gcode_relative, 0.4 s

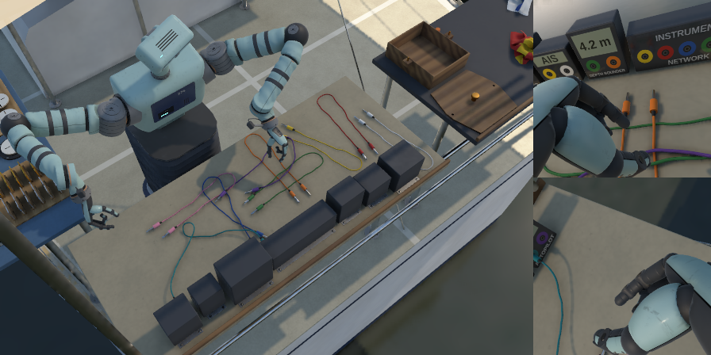R 436 -418 220, 56 66 -50, 17 -68 -71, 18, tips 13 18 105, 13 61 105, 5 37 62. L 501 187 105, 21 -41 -89, -89 -45 0, 18, tips 13 -18 104, 13 -61 106, 6 -36 63. Base. Camera 1358 -446 1628, -45 31 -84, 61 80 -3

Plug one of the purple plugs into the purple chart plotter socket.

T1 G91 G1 X0.0 Y0.0 Z0.0 A0.0 B0.0 C0.0 S18.7
T2 G91 G1 X14.2 Y-29.4 Z-16.6 A-5.4 B-3.0 C-15.0 S17.8
